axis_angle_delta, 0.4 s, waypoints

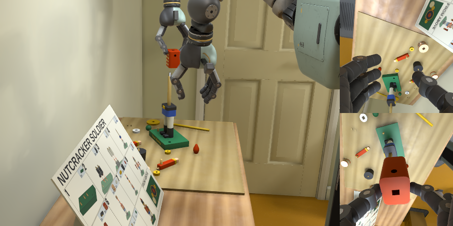R 534 -225 348, -3 18 -98, -99 -17 0, 34, tips 0 -28 145, 23 89 140, 0 24 146, -23 78 145. L 516 179 302, 3 -24 -97, 100 9 1, 45, tips 0 33 145, 23 -30 146, 0 -30 146, -23 -30 146. Base. Camera 668 1180 590, -8 -94 -32, -100 8 2

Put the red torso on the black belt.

right position: 1.4 2.3 -0.5; rotation: 0.14 0.04 0.99 9.5; gripper: 2.0; thumb: 0.0 1.6 -0.5; index: 0.0 0.1 0.0; middle: 0.0 -2.2 -0.8
left position: 0.0 0.0 0.0; rotation: 0.19 0.67 0.72 0.1; gripper: 4.5; thumb: 0.0 -0.1 0.0; index: 0.0 0.0 0.0; middle: 0.0 0.0 0.0; ring: 0.0 0.0 0.0
base: 0.0 0.0 0.0
